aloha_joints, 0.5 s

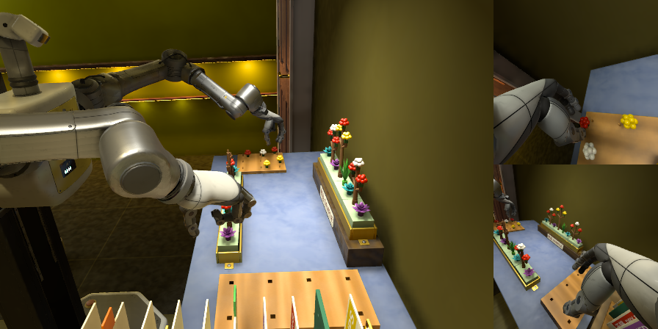R joints 120 101 -118 114 127 -39 1, 569 -385 230, -6 33 -94, 91 40 8, 69, tips 12 9 134, 26 93 136, 7 93 135, -11 43 71. L joints 82 72 -98 98 55 -62 96, 731 437 60, -1 -1 -100, -80 -60 1, 35, tips 14 -25 134, 25 -77 135, 7 -77 135, -11 -43 71. Torso joints 628. Base. Camera 640 -918 586, -2 91 -42, 100 0 -5
[1.423, 1.249, -1.713, 1.702, 0.967, -1.080, 1.678, 0.34, 0.014, -0.025, 0.134, 0.025, -0.077, 0.135, 0.007, -0.077, 0.135, -0.011, -0.043, 0.071, 2.093, 1.766, -2.058, 1.995, 2.213, -0.689, 0.021, 0.66, 0.012, 0.009, 0.134, 0.026, 0.093, 0.136, 0.007, 0.093, 0.135, -0.011, 0.043, 0.071, 0.628, 0.000, 0.000, 0.000]

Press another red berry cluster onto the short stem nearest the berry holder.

[1.404, 1.242, -1.711, 1.682, 0.947, -1.064, 1.691, 0.34, 0.014, -0.025, 0.134, 0.025, -0.077, 0.135, 0.007, -0.077, 0.135, -0.011, -0.043, 0.071, 2.092, 1.766, -2.058, 1.995, 2.214, -0.689, 0.021, 0.66, 0.011, 0.008, 0.134, 0.026, 0.093, 0.136, 0.007, 0.093, 0.135, -0.011, 0.044, 0.071, 0.628, 0.000, 0.000, 0.000]
